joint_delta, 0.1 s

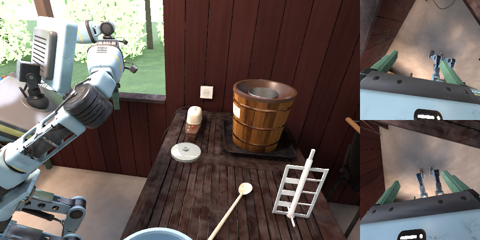R joints 158 4 -80 80 -60 106 -97, 430 40 321, 0 0 -100, 0 -100 0, 110. L joints 35 135 14 88 135 -101 8, 419 460 357, 0 0 -100, 0 -100 0, 110. Torso joints 262. Base. Camera 473 -835 675, 23 85 -47, 97 -25 0

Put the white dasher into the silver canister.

hold
